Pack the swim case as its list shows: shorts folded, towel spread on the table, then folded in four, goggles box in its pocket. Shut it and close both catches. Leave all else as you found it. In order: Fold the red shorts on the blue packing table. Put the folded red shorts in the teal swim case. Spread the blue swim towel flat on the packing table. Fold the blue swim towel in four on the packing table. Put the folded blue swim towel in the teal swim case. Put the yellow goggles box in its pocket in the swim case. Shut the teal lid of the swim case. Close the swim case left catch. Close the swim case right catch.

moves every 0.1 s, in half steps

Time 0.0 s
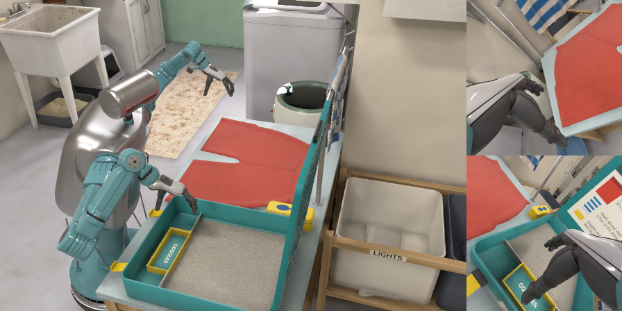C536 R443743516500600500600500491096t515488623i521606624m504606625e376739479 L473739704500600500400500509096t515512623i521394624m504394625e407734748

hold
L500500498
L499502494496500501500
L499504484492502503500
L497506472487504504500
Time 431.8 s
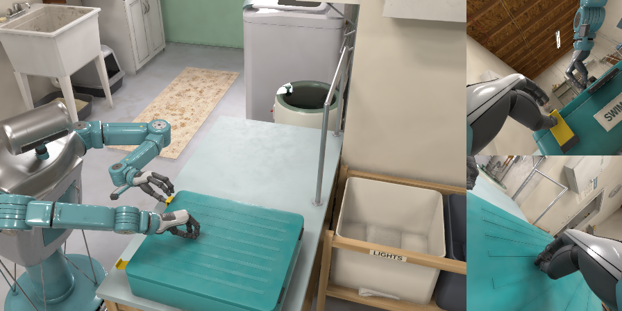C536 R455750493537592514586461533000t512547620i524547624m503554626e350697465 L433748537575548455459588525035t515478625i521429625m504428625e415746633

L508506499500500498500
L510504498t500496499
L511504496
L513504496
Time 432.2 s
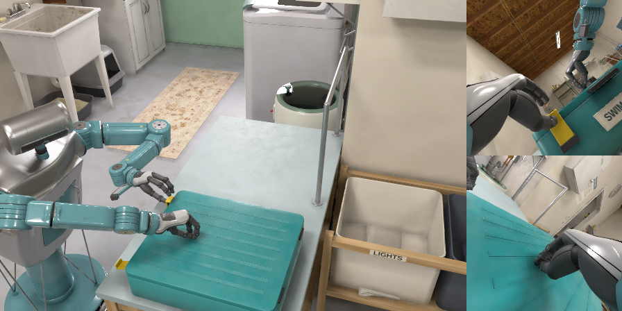C536 R455750493537592514586461533000t512547620i524547624m503554626e350697465 L433748537576547455460588525035t515479624i521429625m504428625e415747633

L515506495
Lt501495500
Ri500502501 L517506495t501494500
L519506495
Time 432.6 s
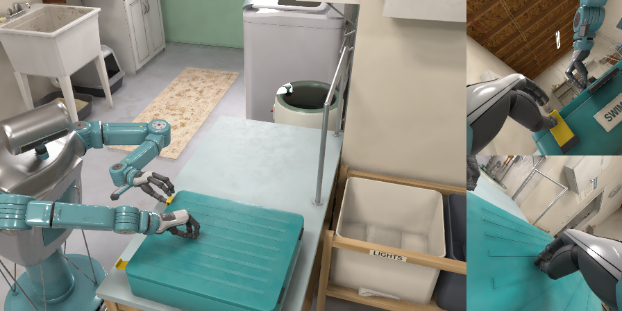C536 R455750493537592514586461533000t512547620i523547624m503554626e350697465 L433748537575548455459588525036t515479624i521429625m504428625e415747633

R501534506 L519508495
Rt501498501 L519508495
Rt503511496i499493497m501493497 L519508495
Rt505523489i498484492m501488494 L521508494t503493499
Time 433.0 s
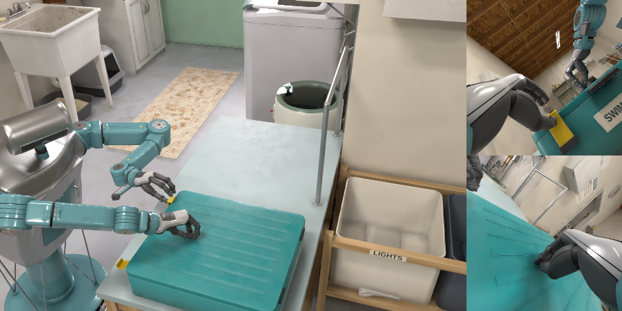C536 R455750493537592513586460533000t512548620i524548625m503555626e350697465 L434748537575548455459588525036t514479625i521429625m504428625e415746633

Rt506527486i496480490m501487493 L519508493
Ri497481489 L519508493
R501534496i501481489m503487493 L517508493
Ri500480489 L517506493
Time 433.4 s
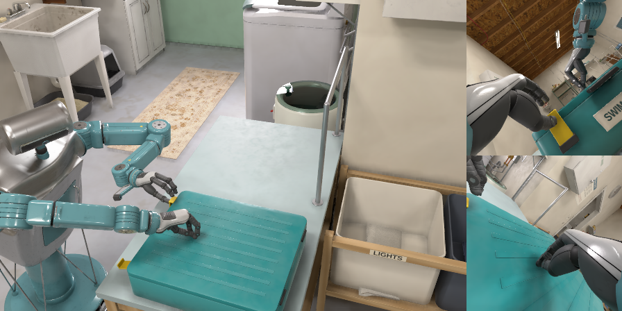C536 R455750494537592514586460533000t511552619i519547624m501555625e350697465 L435748537576548455459588525035t514478624i521429625m504428625e415747634

Rt508523487i500480489 L519506493
L521506492
Rt506516492i500485493m502489495 L521508492t503493499
Rt504509495i501490496m501491496 L521508492
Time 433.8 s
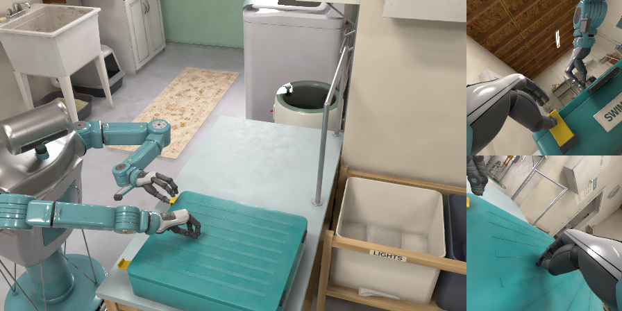C536 R455750494537592514586460533000t511552620i520548625m503556626e350698465 L436748536575548455459588525035t514478624i521429625m504428625e415747634

Rt503502498i502495498m501494497
Rt502494501i503500500m500497499 Lt504493499
Rt500493501i499502500 Lt504492500
L515508493
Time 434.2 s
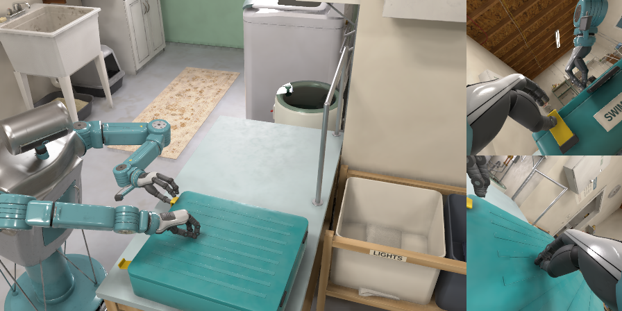C536 R455750494537592514586460533000t512550620i523548625m504555626e350697465 L437748536576548455459588525035t514478624i521429625m504428625e415747634

hold
Ri500500501 Lt504493499
hold
L505506495t505493499
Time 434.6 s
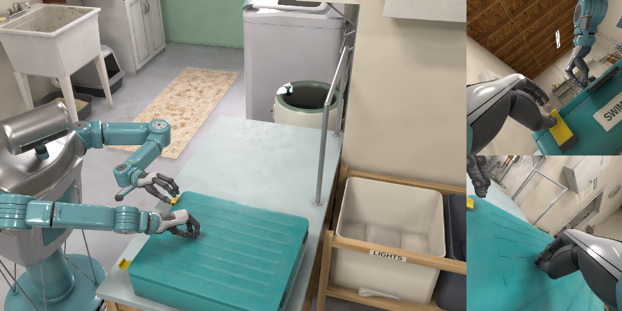C536 R455750494537592514586460533000t512548620i523549625m504555626e350697465 L437748536576548455459588525034t515477624i521429625m504428625e415747634

L491506497e501500492
Rm500498499 L478506500498500498500e500504490
Rt500497501m500498499 L470504503t499501500e500504490
L470506503t497505500e500504488
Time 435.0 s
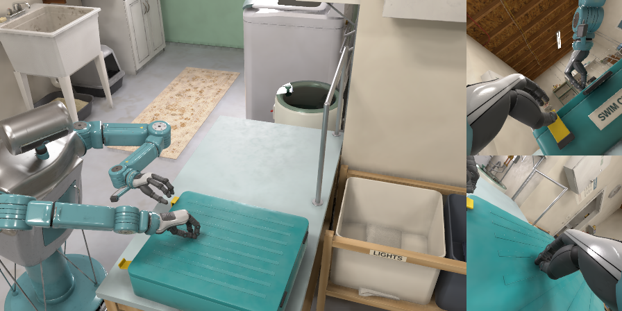C536 R455750494537592514586460533000t512547620i523548625m503555626e350697465 L432749537576547455460588524029t518472624i521429625m504428625e415747632

L472506501t496506500
L475506496
Rm501497499 L478508492500502500500
L476512480500506500500
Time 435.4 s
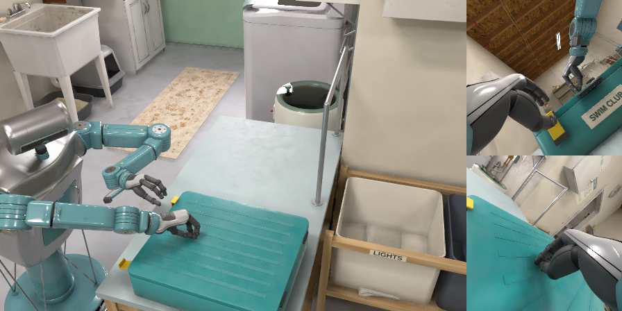C536 R455750494537592514586460533000t512547620i523548625m504555626e350697465 L426750536576546454460589524034t515477624i521429625m504428625e415749629

L476516470500506500500
Rm500498499 L478520457500504500500e502512453
L479522451500504500500e499512445
L478522445500506500500e496514444
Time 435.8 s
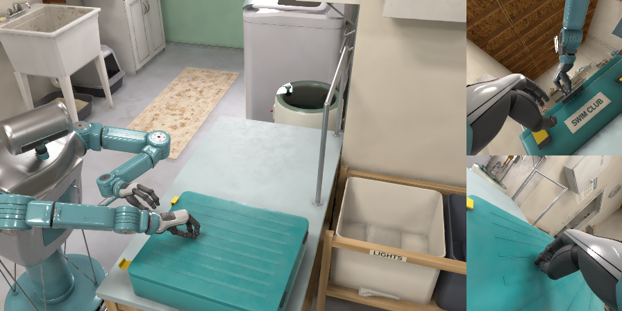C536 R455750494537592514586460533000t512547620i523548625m504554625e350697465 L420753526574546451462589526034t515477624i521429625m504428625e415751620

L478524443498506502500e494516442
L476524443498506502500e490516443
L476522445500506500500e489516447
L477522447e487514447
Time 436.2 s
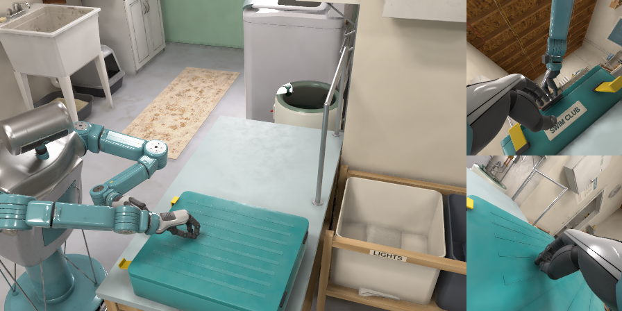C536 R455750494537592514586460533000t512547620i523548625m504554625e350697465 L415757515572546448463589527034t515477624i521429625m504428625e413755608

L475522450e485516446
L473522450e480516445
L471524448e476516443
L471522448e474516446
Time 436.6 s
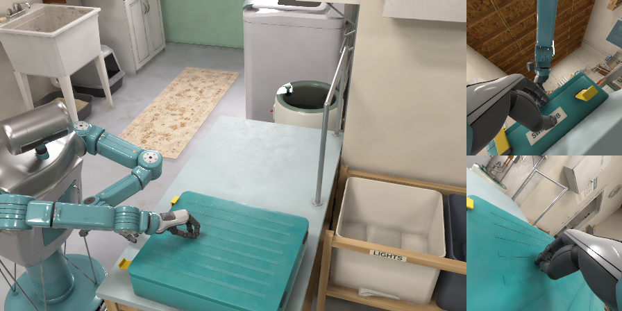C536 R455750494537592514586460533000t512547620i523548625m504554625e350697465 L408762504572546448463589527034t515477624i521429625m504428625e409758596

L473520450e473522450
L476520453e471534460
L481516459e468540469
L486514464e470540477
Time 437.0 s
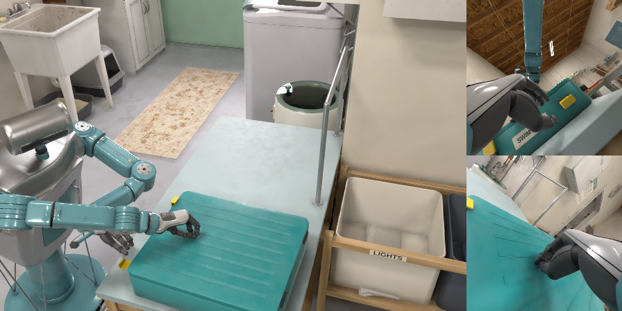C536 R455750494537592514586460533000t512547620i523548625m504554625e350697465 L403765495572546448463589527034t515477624i521429625m504428625e403764587

L489512469e473538482
L491510471e475532484
L493510473e477524484
L494508477e479518485
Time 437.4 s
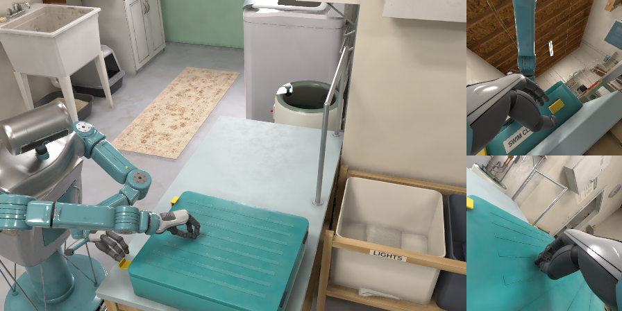C536 R455750494537592514586460533000t512547620i523548625m504554625e350697465 L401767489572546448463589527034t515477624i521429625m504428625e397771583

L494508479e482516489
L497506480e482516491
L500506486e485516493
Ri501501500 L500504490e489510496
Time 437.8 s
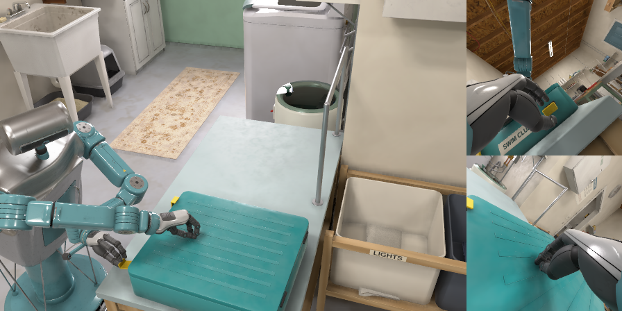C536 R455750494537592514586460533000t512547620i523548625m504554625e350697465 L399767485572546448463589527034t515477624i521429625m504428625e393774580

hold
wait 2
L504502499
L508502497
L511502496
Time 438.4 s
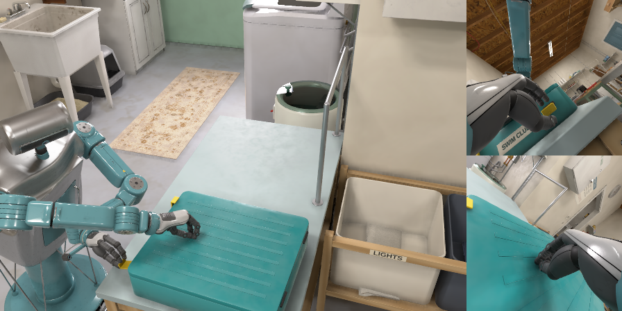C536 R455750494537592514586460533000t512547620i524549625m504554625e350697465 L400768485572546448463589527034t515477624i521429625m504428625e393775580

L513502496
L515502495
L515500493
Ri499500500 L513500494
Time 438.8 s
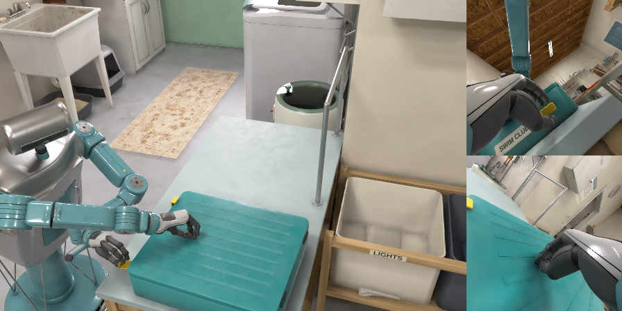C536 R455750494537592514586460533000t512547620i524549625m504554625e350697465 L402767484572546448463589527034t515477624i521429625m504428625e393774580

L511502494500502502500
L513502494
Rt502511496i499491497m501494497 L515502493
Rt504523490i497483493m501490495 L513500494
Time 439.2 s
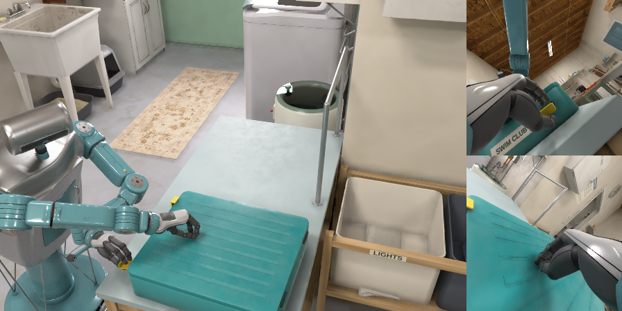C536 R455750494537592514586460533000t512547620i523549625m504554625e350697465 L404767483571547448462588527034t515477624i521429625m504428625e394774581

Rt505527486i496480490m501488494 L511498496
Rt505525487 L508494497
Ri499481489 L508492497
Rm501487493 L506490497t500500501
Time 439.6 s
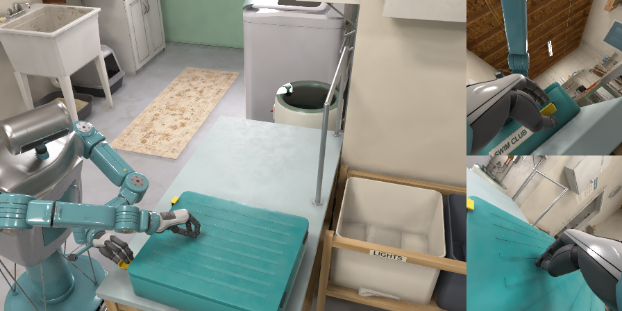C536 R455750494537592514586460533000t511551620i520546624m504555626e350697465 L406766482571547448462588527035t515478624i521429625m504428625e394773580

Rt507524486i499481489 L504490499
L502490498
Rt506519490i500485492m500488494 L502492498
Rt504512494i499489495m500491496 L500492500
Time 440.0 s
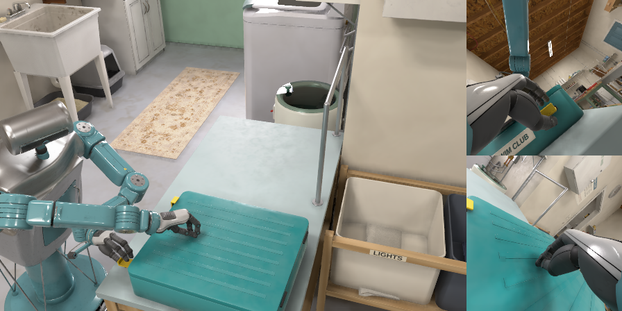C536 R455750494537592514586460533000t511552620i520546624m504556626e350697465 L406763482571547448462589527035t515479625i521429625m504428625e394772580

Rt503505497i502495498m500494497 L498492500t501498500e506490497
Rt503497500i503500500m500497499 L500492500
Rt501494502i502502501m500498500 L500492500t501499499
L500490500
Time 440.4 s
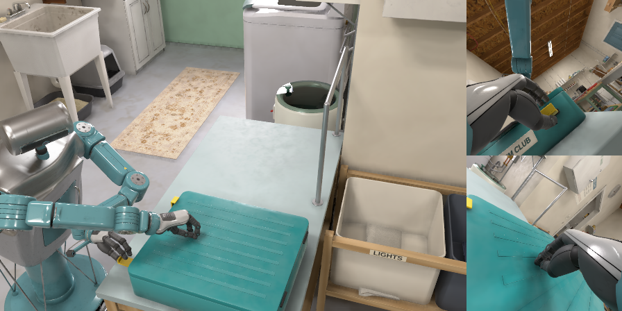C536 R455750494537592514586460533000t512549620i523547625m503555626e350697465 L405761482571547448462589527034t515477625i521429625m504428625e395771579

L500490500
Rt501496501 L502490500
L504490499t500499500e506486497
L504492499e508482497
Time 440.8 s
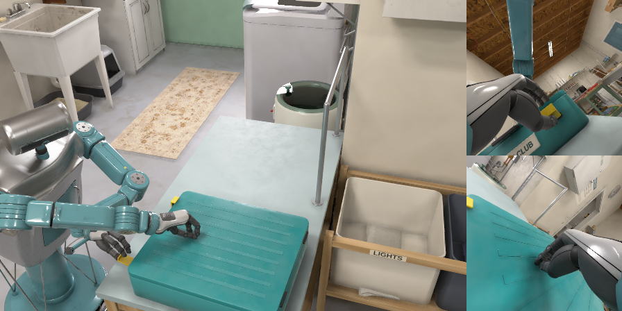C536 R455750494537592514586460533000t512548620i523547625m503556626e350697465 L405758483571547448462588527035t516478624i521429625m504428625e396769579

Rt500496501 L504492499e508482497
Rm500498499 L504492499t499499500e506484497
Ri501502501 L504490497e506484497
L506490497e504488497
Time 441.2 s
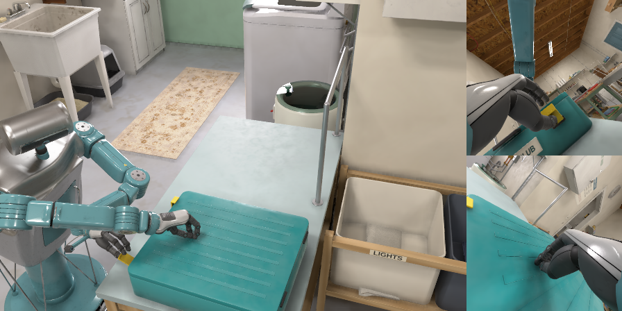C536 R455750494537592514586460533000t511547620i523547625m503556626e350697465 L405756482571546447462589527034t515478624i521429625m504428625e397766578

L508492499e504492497
Rt502503499i500499499m501496498 L508492499
Rt504515494i498490496m501491496 L508492499
Rt506526487i497483491m501487494 L508490497
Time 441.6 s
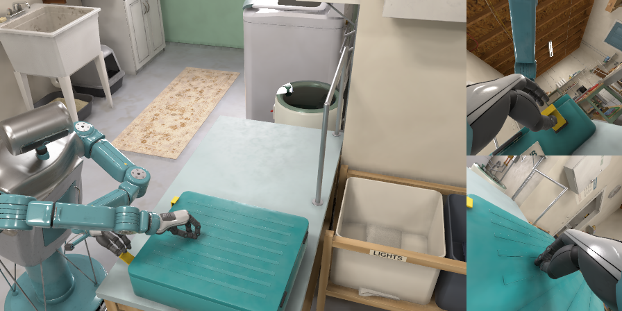C536 R455750494537592514586460533000t512549620i524546624m504555625e350697465 L406754482571547448462588527034t515478624i521429625m504428625e398764578

Rt506525487i496483491m501487494 L508492497e504484499
Rt505523487i495486492 L508492497e506480499
Ri499484490 L511494496e506482499
Ri499483490 L511496494e506486499
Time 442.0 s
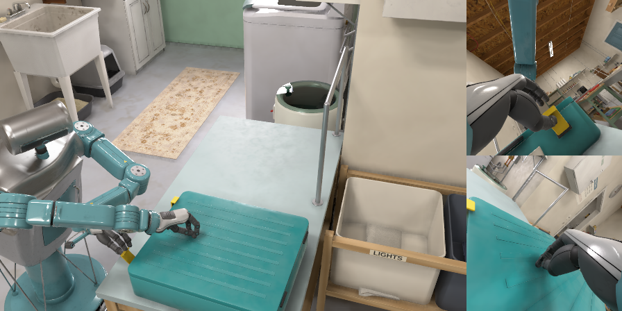C536 R455750495537592514586461533000t512554619i520544623m502554625e350697465 L407751482571546448462589527034t515478624i521429625m504428625e399761578

L511496494e506484499
R501534494t505518490i500486493m503489495 L511494494
Rt504511494i500490496m503492496 L511494494
Rt502504497i502496498m502494497 L511496494
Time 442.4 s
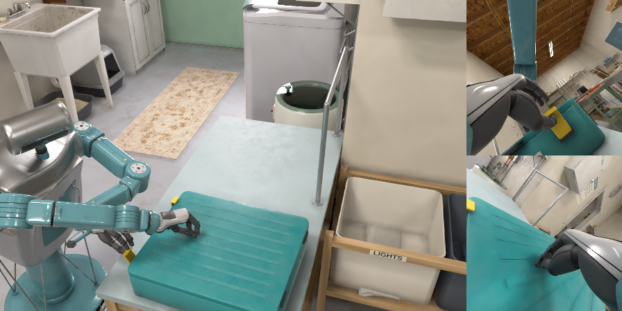C536 R455750495536592514586461533000t512554619i519544623m502555626e350697465 L409750481571547448462589527034t515477624i521429625m504428625e399758578

Rt501496500i504501500m502496498 L513498494t500500501
R503532493t503492503i506504502m501494498 L513498494e504490499
L513496496e506484499
Rm500496499 L513496496t501500500e504484501
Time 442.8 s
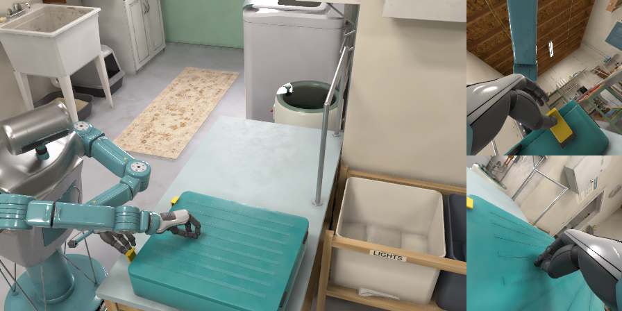C536 R455750494537592514586461533000t511550619i523545624m504557627e350697465 L411748480571547448462589527035t515478625i521429625m504428625e400756578

L513500496e504486501
L513500494e504488499
L513502494t500500499e504488499
L513502494
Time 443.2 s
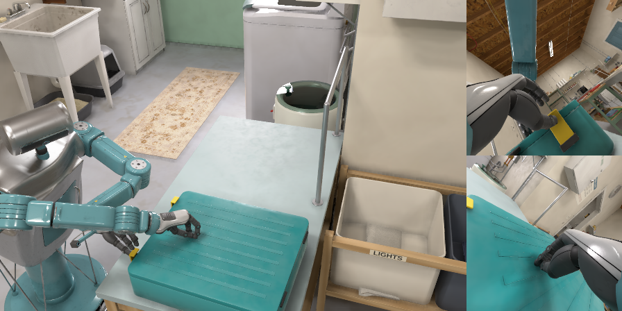C536 R455750494537592514586461533000t511549620i523545624m503556626e350697465 L413748479571547448462588527035t515478625i521429625m504428625e401754578

Rm501496498 L513500496
L517502495
Ri501503501 L517504495
Lt500496500
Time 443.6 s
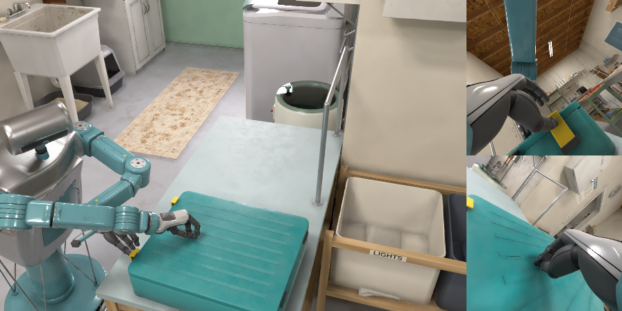C536 R455750494537592514586461533000t511549620i523546624m504556626e350697465 L413747479571547447462588528038t515481624i521429625m504428625e401753578

Lt500495500
Lt500494500
R501534504 Lt500493500
hold
L517506495t500492499
Ri501503501 Lt500491499
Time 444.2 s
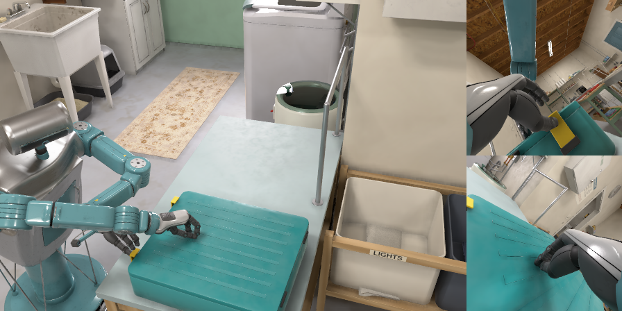C536 R455750494537592514586460533000t511548620i523546624m504556626e350697465 L414747479571548447462588528038t515481625i521429625m504428625e401753578

L519506495
L519506495t500490499
hold
L520506497t500489498
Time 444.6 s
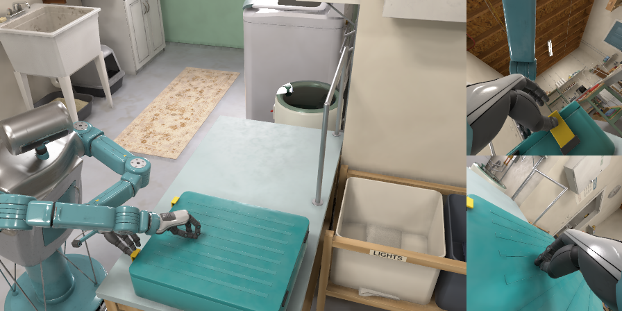C536 R455750494537592513586460533000t511548620i523546624m504557626e350698465 L414747478570548447461588528038t515481625i521429625m504428625e401753578

L520506497t500489498
L520506497t500488498
Lt500488498
hold
Lt500487498
hold
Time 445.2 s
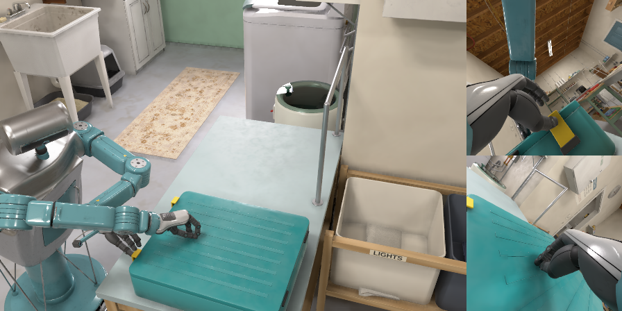C536 R455750494537592513586460533000t511548620i523546624m504557626e350698465 L415747478570548447461588528037t515480625i521429625m504428625e401753578

hold
L506504499t500486498
R499532504 L494504501
L484504503
R499528504 L481504505t499493498
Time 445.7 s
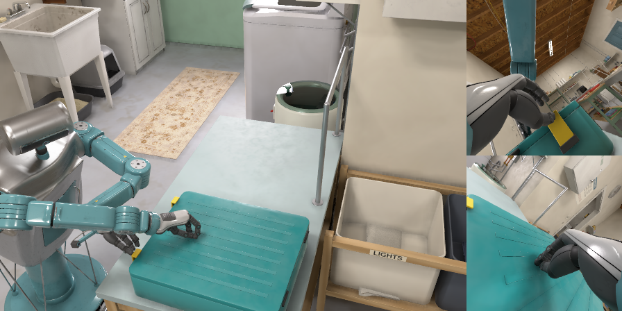C536 R455750494537592514586460533000t511548620i523546624m504556626e350697465 L413748479571547448462588527025t515468623i521429625m504428625e401754577

R498524502 L481502509t500506501e500498500
R498518502 L484502511t500510501
R498508502 L490502512t500510502
R498496502t500496502i502503501 L494502511t500506501
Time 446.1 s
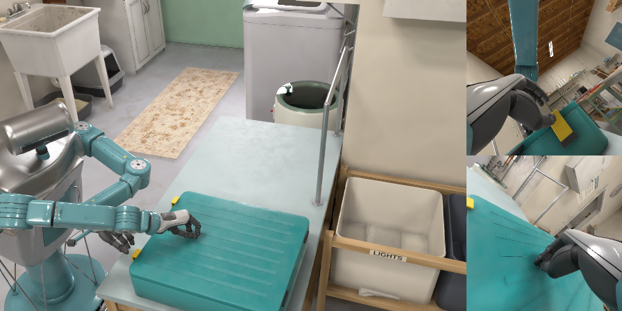C536 R455750494536592514586462534000t511548620i523547624m504556626e350697465 L409748481571547447462588527031t515475624i521429625m504428625e401754578

R498484500t500488503i502509502m500504500 L498502514
R497472496t500472504i503524505m500517501 L501502516
R497468496t500468503i502535503m500523501 L502504522t500501500
R499470496t501470500i500531501m500524499 L502506526
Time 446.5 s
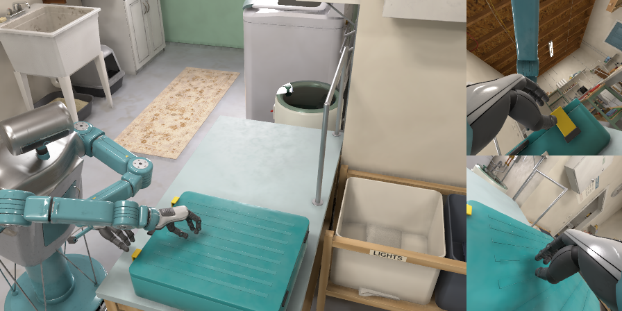C536 R455745493535593513586463534026t511527624i526565629m504569627e349694467 L409748484571547447462589527034t515477624i521429625m504428625e402755580

R499472494500496500500i498519498 L505508530
R496476489502490498500t502491500i498509498 L505508532e515500526
R495476485502488498500i498503498 L505508532
R493476481502490498500i498501499e493522471 L505508530
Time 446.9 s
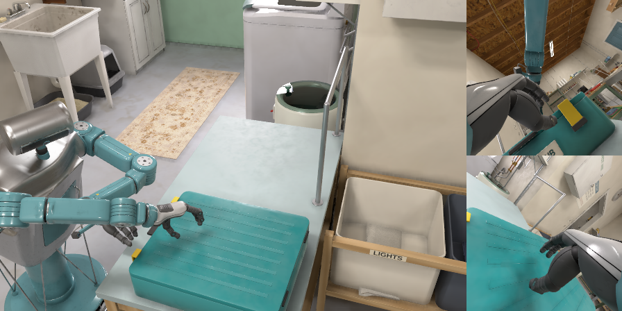C536 R454739491535592516584462538060t513509624i524584627m504584625e347695464 L410749491571547447462589527034t515477624i521429625m504428625e405755586

R490474477502490498500t501500500e492526467 L505508530
R489476469502488498500t501500500e495528468 L506506525
R486474468502488498500e494522475 L508506525
R486476466502488498500t501500500i499500499 L510508525
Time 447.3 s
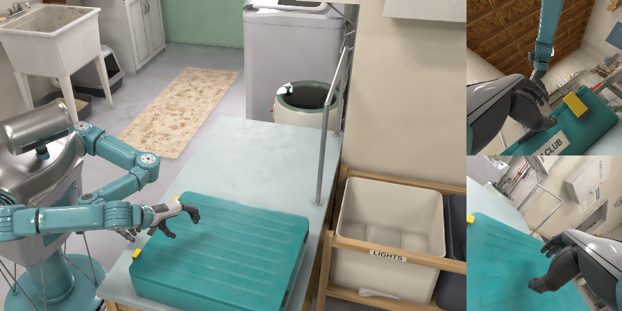C536 R451734486535592520580460545060t514509624i522584626m504584625e346700458 L411751497571547447462588527034t515477624i521429625m504428625e408756591

R483474462502490498500 L512506524
R483474458502490500500 L514506524
R480474455502488498500 L517506526
R480474453502488498500 L519508525500498500500e511498527
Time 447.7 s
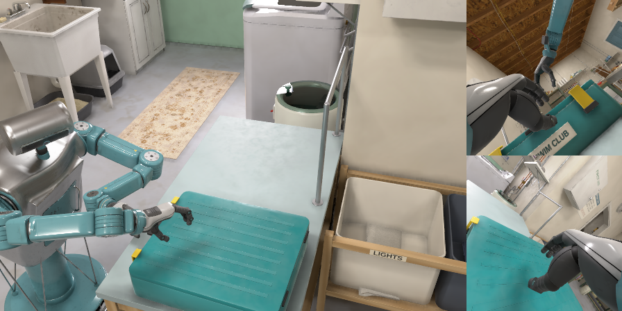C536 R448728477535591523575458551060t514509624i522584625m504584625e344703455 L414752502571547447462588527034t515477624i521429625m504428625e410757596

R479474451502488498500 L520508523
R479472449502488500500 L520508523
R477472447502490500500 L522508523
R477476449502490498500 L520508521
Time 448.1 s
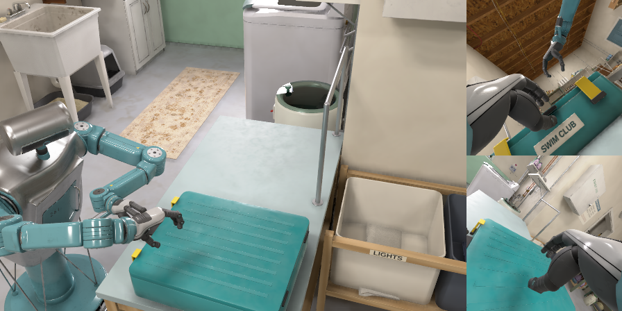C536 R443722467534590528570456556060t514509624i521584625m504584625e345706454 L419753507572547448462589527034t515477624i521429625m504428625e412757603

R484484466 L512504512
L505502505
hold
hold
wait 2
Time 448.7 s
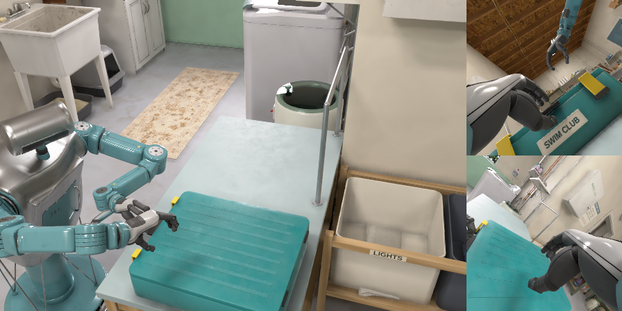C536 R441720462534590529568455558060t514509624i521584625m504584625e346707454 L420754509572547448462588527034t515477624i521429625m504428625e412758605

hold
R502502500 L498500500
hold
L498500500
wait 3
L502500500
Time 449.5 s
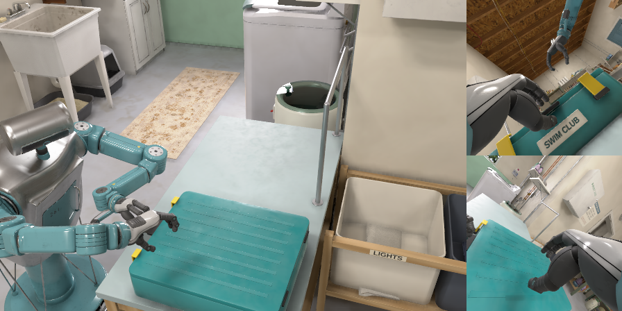C536 R441720462534590529568455558060t514509624i521584625m504584625e346707454 L420754509572547448462588527034t515477624i521429625m504428625e412758605

L508500497
L511500496
L511500496
L510500496
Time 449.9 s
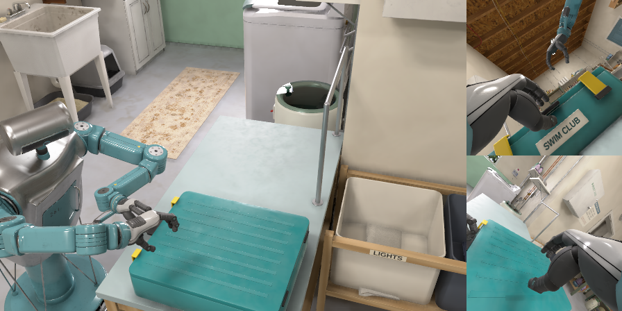C536 R441720462534590529568455558060t514509624i521584625m504584625e346707454 L422754508572547448462588527034t515477624i521429625m504428625e412758605

L511500496e502490502
L511500496
L511500496
L511500496
